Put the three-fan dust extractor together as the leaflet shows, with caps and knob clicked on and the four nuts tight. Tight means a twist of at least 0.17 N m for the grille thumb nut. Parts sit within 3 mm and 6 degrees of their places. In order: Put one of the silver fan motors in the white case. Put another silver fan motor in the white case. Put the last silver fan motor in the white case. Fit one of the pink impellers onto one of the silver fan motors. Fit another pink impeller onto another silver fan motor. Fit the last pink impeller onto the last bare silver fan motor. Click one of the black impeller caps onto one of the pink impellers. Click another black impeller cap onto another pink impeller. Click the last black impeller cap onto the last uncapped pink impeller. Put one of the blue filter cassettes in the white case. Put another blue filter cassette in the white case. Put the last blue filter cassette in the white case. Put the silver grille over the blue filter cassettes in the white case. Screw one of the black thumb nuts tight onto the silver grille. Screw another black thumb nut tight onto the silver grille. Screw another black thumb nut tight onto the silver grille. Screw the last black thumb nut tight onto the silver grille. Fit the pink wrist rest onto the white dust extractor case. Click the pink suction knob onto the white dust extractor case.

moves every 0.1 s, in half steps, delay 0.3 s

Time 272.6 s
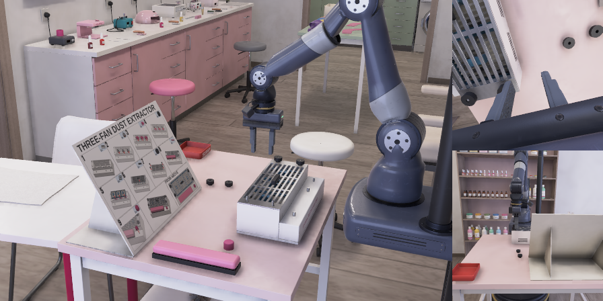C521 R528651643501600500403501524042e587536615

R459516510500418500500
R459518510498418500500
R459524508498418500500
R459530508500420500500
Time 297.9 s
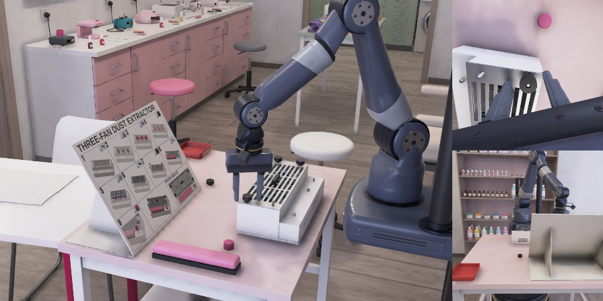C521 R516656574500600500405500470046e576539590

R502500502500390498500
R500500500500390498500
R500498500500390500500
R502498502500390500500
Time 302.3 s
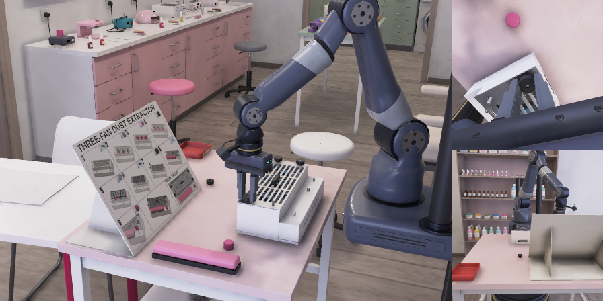C521 R516656574500600500415500553022e576540590

hold
hold
hold
R504500501500502500514
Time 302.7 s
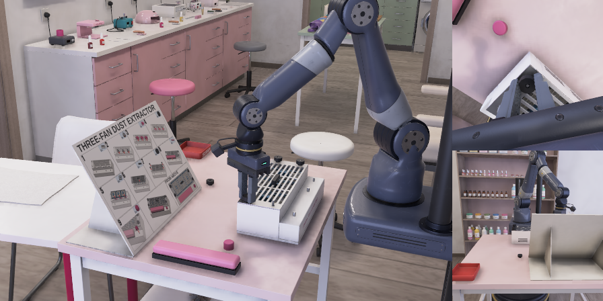C521 R516656574500600500438500578022e576540589

hold
hold
R500498500
hold
hold
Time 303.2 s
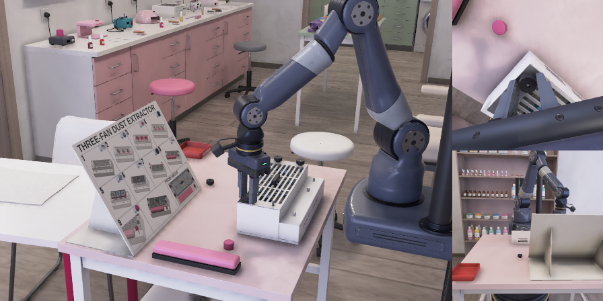C521 R517657574501600500438500579033e576540589

hold
R502478502
R501460504
R496462517500494502500
R489478536500484500500
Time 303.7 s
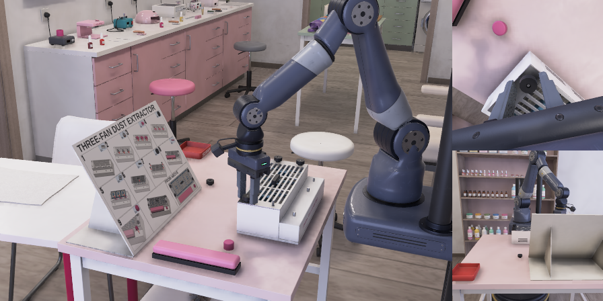C521 R516656574500600500439500579036e576540589

R481494562500460500500
R472508583500434500506
R469516592500420500500
R473516585500416500500
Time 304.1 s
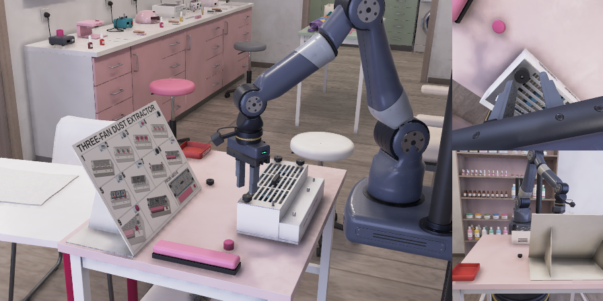C521 R515650577500600500434500575036e580538592

R476516579500414500500
R477514574500414500500
R479516572500414500500
R479514572500414500500
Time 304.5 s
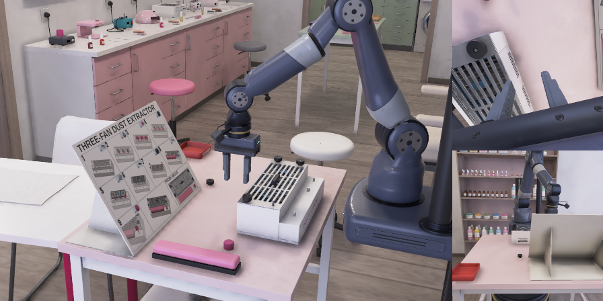C521 R508653598500600500402500521042e573540600

R478514570502414500500
R476514570502414500500
R476514570500414500500
R477514572500412500500
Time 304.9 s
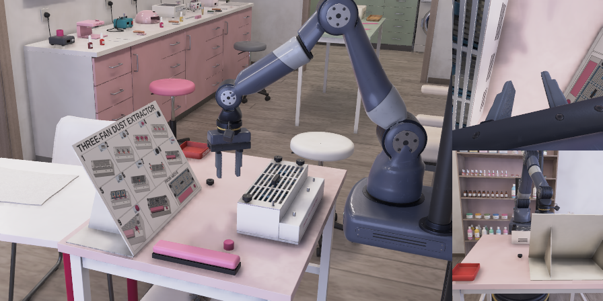C521 R503656614500600499409500458042e567544607

R477516574500414500500
R476518579500416500500
R473526585500414502500
R473532585500420502500
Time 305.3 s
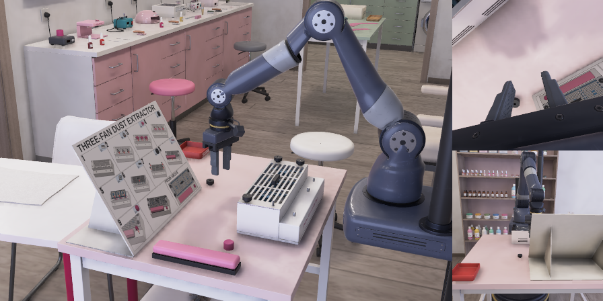C521 R497660629500600500454500411042e562549615

R479538564500444500500
R488538538502466500500
R496524517
hold
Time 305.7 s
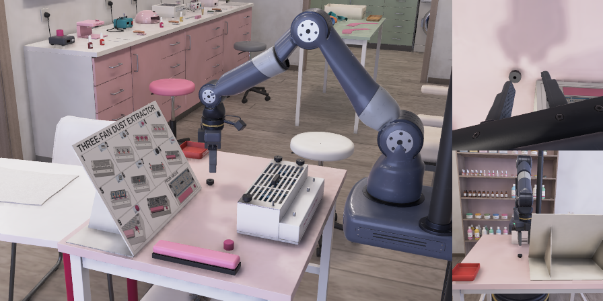C521 R491666647500600499512499401042e555558624

R502498500500500502500
hold
R502498500500500500500
hold
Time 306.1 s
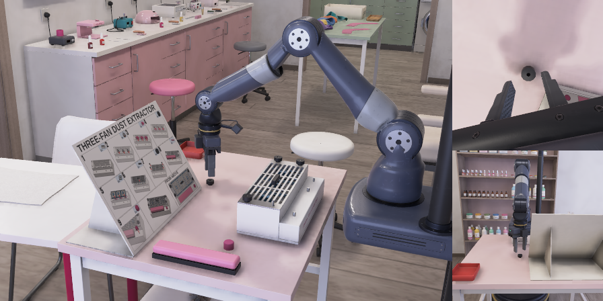C521 R490671651500600500521500402042e553561626

R502500500
R502514498
R502528498
R502538500
R502540500
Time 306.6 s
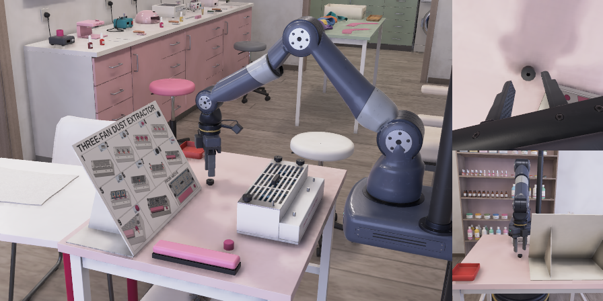C521 R490671651500600500521500402042e553561626

R502524500
hold
hold
hold
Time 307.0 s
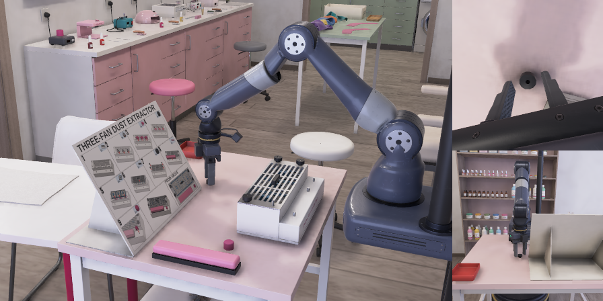C521 R490679650500600500521500402042e550565627

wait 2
R504498499
hold
R502498500
hold
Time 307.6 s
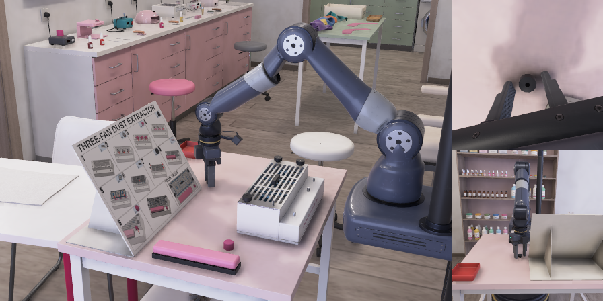C521 R490680650500600500521500402042e550565627

hold
R502498500500500500471
hold
hold
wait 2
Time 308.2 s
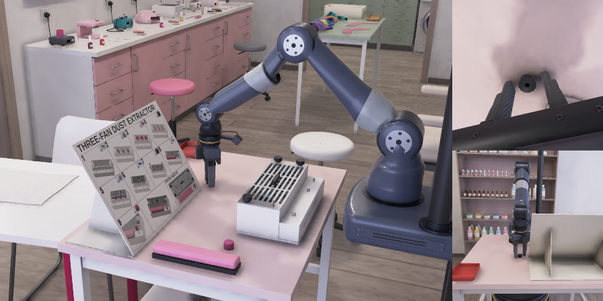C521 R490679650500600500521500402036e550565627

hold
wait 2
R505478493500498500500
R511458482500492500500
R524446458500470500500
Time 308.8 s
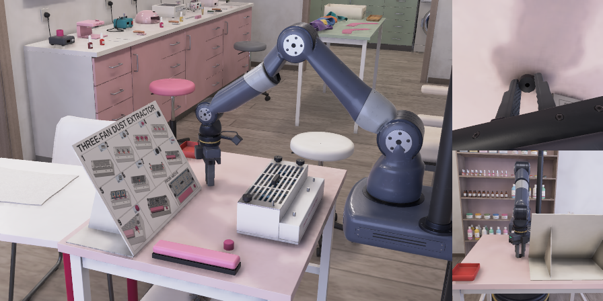C521 R490679650500600500521500402023e550565627

R533448440500452500500
R524466456500466500500
R510488484
R502500500498498498500
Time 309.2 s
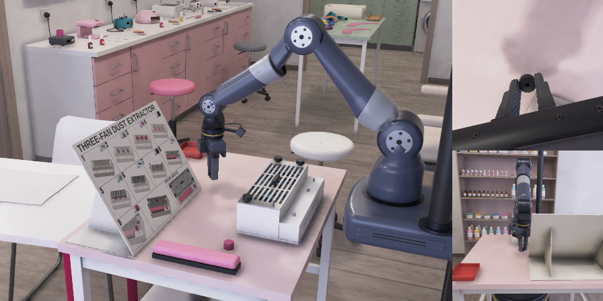C521 R494671644500600500536500407023e554559623

hold
hold
R521482464500466502500
R538468429500432502500
